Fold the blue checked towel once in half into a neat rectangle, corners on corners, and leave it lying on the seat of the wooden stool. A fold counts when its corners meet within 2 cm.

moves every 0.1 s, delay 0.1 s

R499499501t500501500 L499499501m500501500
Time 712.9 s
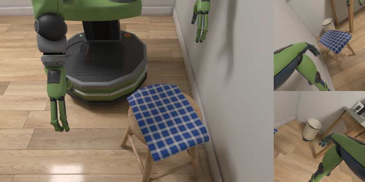C548 R445627349500600500500500400118t515472641i523610644m506610644e426510445 L562616446500600500500500600118t515527641i523390644m506390644e542476507

R500501503498498499500t500506502i500494500m500494500 L496504494498499501500t500495502i500506500m500506500
R502504507496495497500t500511502i500488500m500488500 L491512483496496504500t500489502i500512500m500512500
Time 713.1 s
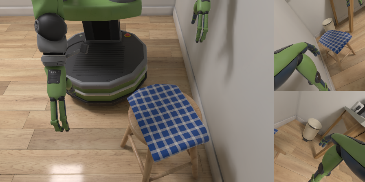C548 R445628349500600500500500400118t515473641i523610644m506610644e426510445 L562616446500600500500500600118t515527641i523390644m506390644e542476507

R504509511492491494500t500511504i500488500m500488500 L484522470493493506500t500489502i500512500m500512500
R505512515490489492500t500512501i500488500m500488500 L479530460491491508500t500492503i500510500m500505500
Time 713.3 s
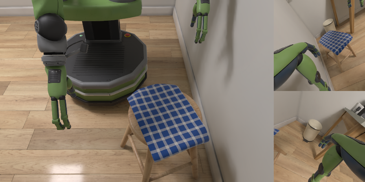C548 R445628349501600499502499400110t515479643i523604644m506604644e426510446 L561618445499600499498501600111t515522643i523396644m506396644e544477505

R506515518488487490500t500509499i500489500m500489500 L476535455488489506500t500497501i500505500m500505500
R507516520488486489500t500505498i500495500m500495500 L474538454486487504500
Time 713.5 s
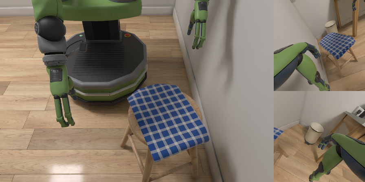C548 R446630351506600492509492401091t515488645i523594644m506594644e426509446 L557624436493599493492507599098t515516645i523405644m506402644e548480499

R508517522487486489500t500503500 L474540457484486499500t500499498
R509518523486486489500t500507505i500493500m500496500 L474540461482486495500t500500501
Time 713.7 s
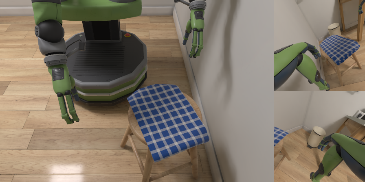C548 R448633354513598486517484403085t515491644i523590644m506591644e427510447 L553630428491598485485514598094t515514645i523406644m506405644e553486490

R511519524485487490500t500496500i500498500m500497500 L475540467481488491500t500498500
R512520525485488490500t500500497m500498500 L476538473481490489500t500495502i500503500m500502500
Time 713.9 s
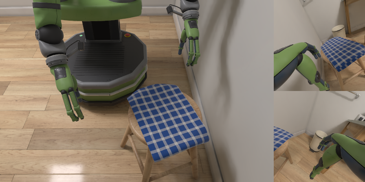C548 R450636357520596480523476406079t515494647i523587644m506589644e428511446 L549636421495597475478524595094t515515645i523406644m506406644e557494479

R514521526484488490500t500498496 L478536480480494487500t500504498i500501500m500501500
R516522528484489490500e522535494 L480535486480499487500t500504498
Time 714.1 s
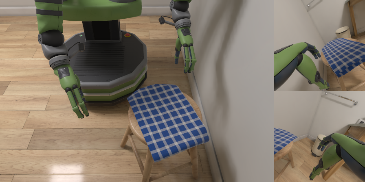C548 R452639361526593474527466410084t515489645i523588644m506588644e431514446 L545642416502594465475534590090t515512646i523407644m506407644e560505467

R519524530483490491500t500503499 L483533491480504488500t500501498i500499500m500499500
R523525532482491491500t500501500i500498500m500499500 L486531495480509490500t500496501i500499500
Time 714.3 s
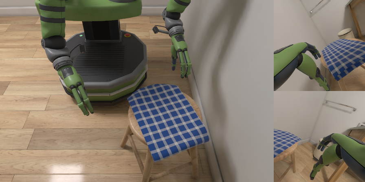C548 R455642365533588467531457415082t515491643i523588644m506588644e434519445 L543648413509589455477546586095t515517643i523407644m506407644e563518457

R526526534481492492500t500514504i499489499m500495499 L489528499481512492500t500492503i500503500m500501500
R529527536480492492500t500502500i500501500m500501500 L491525502482515495500t500497499i500499500m501500500
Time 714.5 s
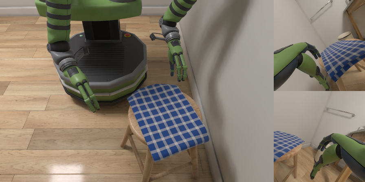C548 R459646370539583460533447421080t515492643i523587644m506588644e438526445 L541652412512583446484556582092t515514644i523407644m506406644e565531451

R531528538480493493500i500504500m500502500 L493522504483518497500i500499500m500499500
R533529540479494493500e530560509 L495521505485519499500m500499500
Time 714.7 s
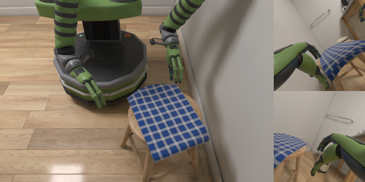C548 R464650375544577453534438429073t515497645i523585644m506587643e443533445 L539656411510577437493564577090t515512644i523407644m506407644e567542449

R536529540479495493500e530562513 L496519506486520501500e515542510
R538529541479495493500 L497518506487521502500e520536517
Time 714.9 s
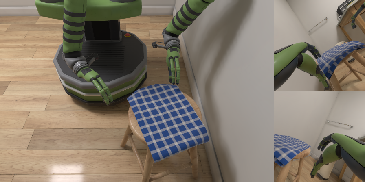C548 R468653379547572448534431435078t515495644i523588644m506588644e447542445 L539659412505573431499569573091t515512643i523406644m506406644e569550448

R539528540480496493500 L498516507488520503500e525531525
R538527539480496494500 L499515506489519503500e520528521
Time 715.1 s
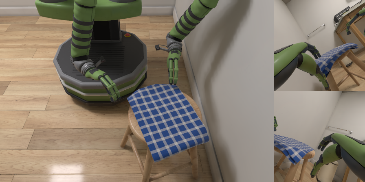C548 R476658387552561441532421447078t515495644i523588644m506588643e452552448 L537662412494566425508575566091t515512643i523406644m506406644e571556450

R533523534483497495500 L499513506491517504500e516525518
R527519527486497496500e510533514 L500511505492515503500e514521518
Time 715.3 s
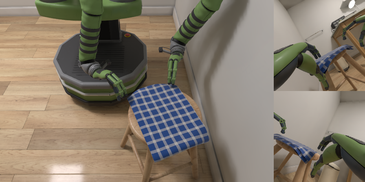C548 R481661391554555437531417454078t515495644i523588644m506588643e455562451 L537664413487562423512578561091t515512643i523406644m506406644e575561454

R517512518491498497500e506529510 L499507504495511503500e511515517
R509506510e503516506 L500503502
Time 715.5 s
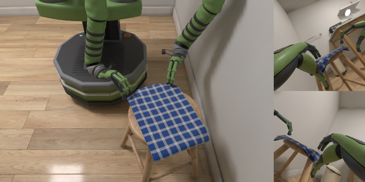C548 R486665396557548433530412462078t515495644i523588644m506588644e458570454 L536666414479558422516581556091t515512643i523406644m506406644e577565457

Re502509504
hold
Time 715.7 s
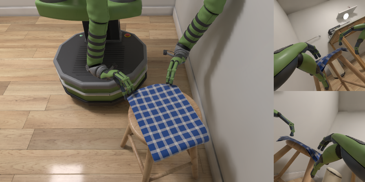C548 R488666398558544432529410466078t515495644i523588644m506588643e458573455 L536667414474556421518583553091t515512643i523406644m506406644e579566459

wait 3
R500498500
L499498500
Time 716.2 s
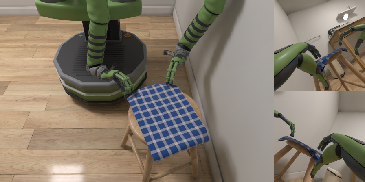C548 R489666398558544432529410466078t515495644i523588644m506588643e458574455 L536667414474556422517583553091t515512643i523406644m506406644e579567459

hold
R500498501
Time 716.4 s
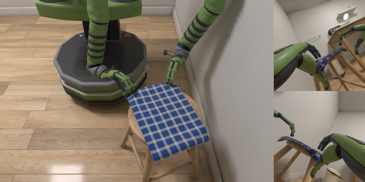C548 R489666398558544432529410466078t515495644i523588644m506588643e458574455 L536667414474556422517583553091t515512643i523406644m506406644e579567459

hold
hold
hold
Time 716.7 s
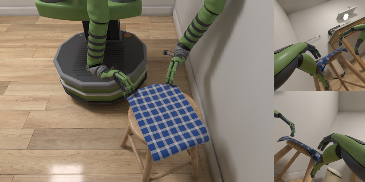C548 R489666398558544432529410466078t515495644i523588644m506588643e458573456 L536667414474556422517583553091t515512643i523406644m506406644e579566459

R500499499 L500499500499500500500
R504500494498500499500 L498499494498500500500
R509500488497500498500 L495500486497500500500
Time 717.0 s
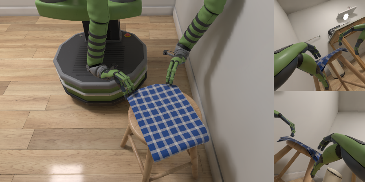C548 R489666398558544432529410466078t515495644i523588644m506588643e458573456 L536667414474556422517583553091t515512643i523406644m506406644e579566459

R514501484496500497500 L492500479496500501500
R516501482497500497500 L491500476496500501500
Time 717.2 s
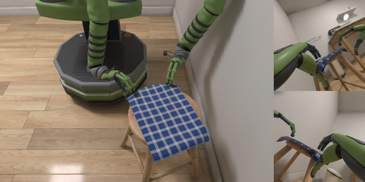C548 R489666397558543431528410467078t515495644i523588644m506588643e458574455 L536667413474555421517583553091t515512643i523406644m506406644e579567459

R514501483497500497500 L492500478496500501500
R512500485t500501500i500497500m500497500 L493500482496500501500t500497500i500503500m500503500
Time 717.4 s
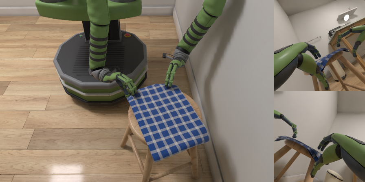C548 R493666394559540430526409469078t515495644i523588644m506588643e458576455 L534667408473553420517585550091t515512643i523406644m506406644e578569458

R507498491498500498500t500504501m500499500 L496498490t500496501m500502500
R503496497t500502500i500498500m500498500 L498496496t500487504i499509500m500505500
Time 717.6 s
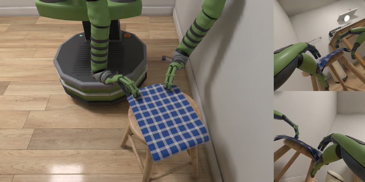C548 R495666391560539430525408470077t515495644i523588644m506588644e457578454 L533667405473551419516586549090t515511643i523407644m506406644e577570457

R498495502t500502501i500498500 L500494502t500497501i500504500m500504500
R496495505t500511503i500492500m500495500 L500494505t500496501i500503500m500502500
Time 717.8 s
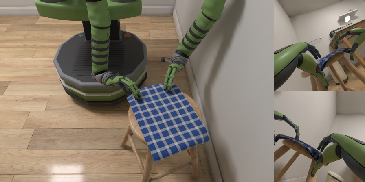C548 R496666390560538430524407471073t515498645i523586644m506587644e457578454 L533666404473550418516587547082t515506644i523411644m506409644e577570456

R495494506t500502500i500498500m500498500 L500494507t500486502i500510499m500505499
R495494506t499502500i500495500m500495500 L500494508t500503499i500505500m500505500
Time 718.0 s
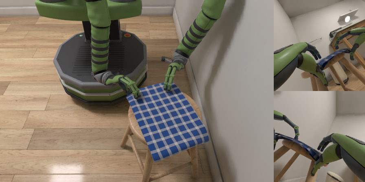C548 R495666390560538429524407471072t515499645i523585644m506586644e457578454 L533666404473550418516587547077t515504645i523413644m506411644e577570456

R495494505t499500499i500497500m500495500 L500494508t500501499i500503500m500505500
R496495505t500504500i500495500m500495500 L500494508t500500499i500502501m500505501
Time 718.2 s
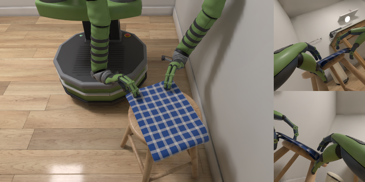C548 R495665392560537429524407471065t515502645i523581644m506583644e457577454 L533665405473550418516587547064t515497646i523420643m506415643e577569457

R497495505t500504500i500495500m500495500 L500494507t500497500i500503500m500505500
R497494504t500505501i500495500m500495500 L500494507t500496500i500505500m500505500
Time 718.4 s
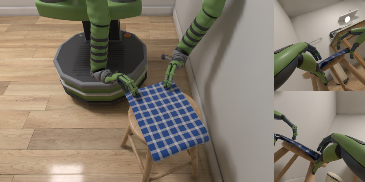C548 R494664392560537429524407471060t515504645i523578644m506579644e457576454 L533664406473550418516587547067t515501645i523420644m506417644e578568457

R497494503t500504500i500496500m500495500 L501494506t500496501i500504500m500505500
R497494502t500505500i500495500m500495500 L501494505t500495501i500505500m500505500
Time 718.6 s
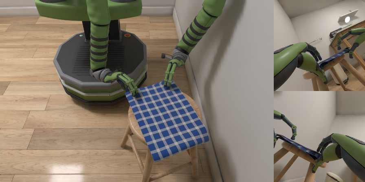C548 R494663393560537429524407471055t515506646i523575644m506577644e457575455 L533664407473550418516587547063t515499645i523422644m506420644e578568458

R498495502t500504500m500495500 L501494504t499495501i500504500m500505500
R499495502t500509501i500494499m500497499 L500494503i500505500m500505500
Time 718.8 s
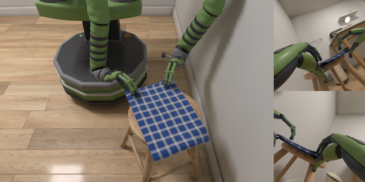C548 R493662393560537429524407471047t515510646i523572644m506573644e458574455 L533663408473550418516587547056t515495646i523426644m506424644e578567458

R499494501t501521501i499487496m500493498 L500494502t500496500i500505500m500505500
R499494501t500504500i500496500m500496500 L500494502t500494500i500505500m500505500
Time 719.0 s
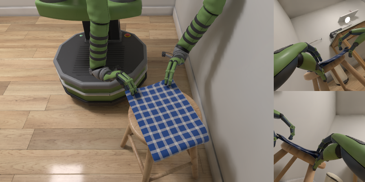C548 R493662394560537429524407471041t515514646i523569643m506570643e458574455 L533662409473550418516587547050t515493646i523428644m506427644e578566458

R499494501i501499501m500497501 L500494501t500496500i500505500m500505500
R500494501t499495499i501500502m500497501 L500494501t500494500i500505500m500505500
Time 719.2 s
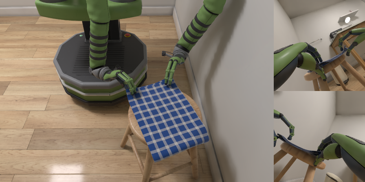C548 R493661394560537429524407471023t516525647i522561641m506566642e458573455 L533661409473550418516587547044t515490646i523432644m506430644e579565459

R501494501m500496501 L501494500t500495500i500505500m500505500
R501494500t500505500i500496500m500495500 L501494499t500493500i500505500m500505500
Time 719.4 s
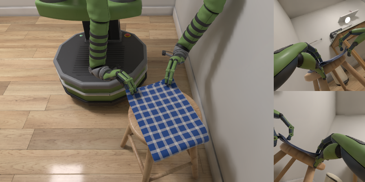C548 R493660394560537429524407471030t515519647i523563643m506566643e458572455 L533660409473550418516587547039t515488646i523434644m506433644e579565459

R501495500i500496500m500495500 L501494499t500495500i500505500m500505500
R501495500t500508500i499496499m500498499 L501494498t500495500i500505500m500505500
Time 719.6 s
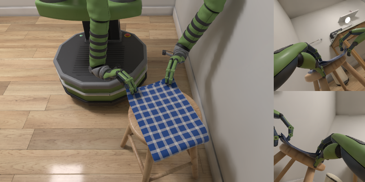C548 R493659394560537429524407471025t515521647i523561643m506562644e458571455 L534659409473550418516587547030t515482647i523438644m506437644e579564459

R501494500t500502500i500499500m500498500 L501494498t500495500i500505500m500505500
R501494499t500505500i500497499m500498499 L501495497t500495500m500504500
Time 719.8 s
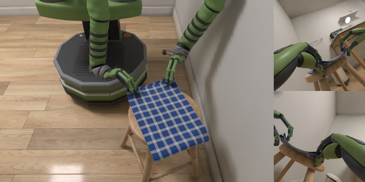C548 R493659394560537429524407471019t515525647i523558643m506559643e458571455 L534659409473550418516587547024t515479647i523441644m506440644e579563459

Rt501519499i499489496m500493498 L501496498t500492500i500505498m500502499
Rt502534496i497481493m500489496 Lt501477499i498514494m500507497
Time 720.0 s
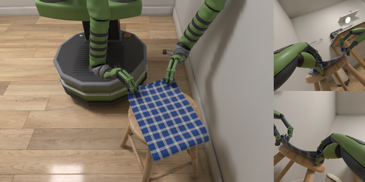C548 R493658393560537429524407471017t515526647i523557643m506559643e458570455 L534658408473550418516587547018t515476647i523444644m506443644e579562459

Rm500490497 Lt502466496i497519491m500511495
R500499501t502529495i497483494m500490497 Lt502468495i497519492m500511496
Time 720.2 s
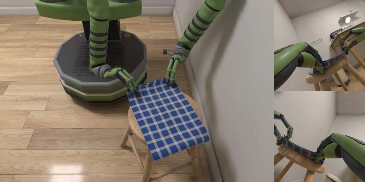C548 R494657393560537429524407471005t515534647i523554642m506555642e458569455 L534658408473550418516587547007t515469647i522448642m506445643e579562459

Rt503536492i496478491m499489496 Lt503464492i496522490m499512495
R499498502t503538491i496477490m499488495 L499498502t503462491i496523489m499512495
